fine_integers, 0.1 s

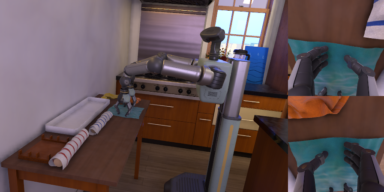R 634 -87 21, -1 0 -100, -100 -1 1, 41, tips 0 -30 145, 23 29 147, 0 29 147, -23 29 147. L 636 90 20, 1 -1 -100, 100 0 1, 42, tips 0 31 145, 23 -29 147, 0 -29 147, -23 -29 147. Base. Camera 326 1467 545, 12 -96 -27, -99 -14 8
63438,-8674,2103,22242,-22123,-46,4149,0,-3023,14528,2303,2911,14726,0,2896,14710,-2303,2897,14694,63628,8983,2047,22158,22136,-4,4181,0,3073,14499,2303,-2861,14699,0,-2878,14684,-2303,-2872,14671,0,0,0

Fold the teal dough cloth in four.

63468,-8676,1626,22248,-22124,-35,4160,0,-3019,14518,2303,2922,14720,0,2907,14703,-2303,2909,14687,63657,8953,1567,22156,22133,-6,4202,0,3089,14493,2303,-2787,14692,0,-2804,14677,-2303,-2798,14664,1,1,-3
